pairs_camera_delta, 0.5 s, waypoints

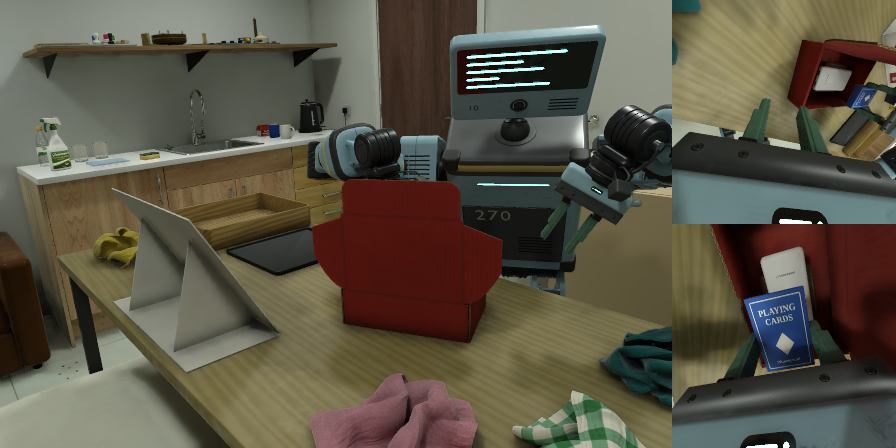R 117 53 1064, 18 96 22, -42 28 -87, 62. L 387 26 914, -40 81 44, -81 -53 23, 35. Base. Camera 475, -6 -96 -27

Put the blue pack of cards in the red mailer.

R: position x=+21 y=+73 z=-4 rotation rx=-0.7 ry=+0.0 rz=+0.3 grip=-7 | L: position x=+0 y=+0 z=+0 rotation rx=+0.0 ry=+0.0 rz=+0.1 | base forward=+0 left=+0 turn_left=+0.0
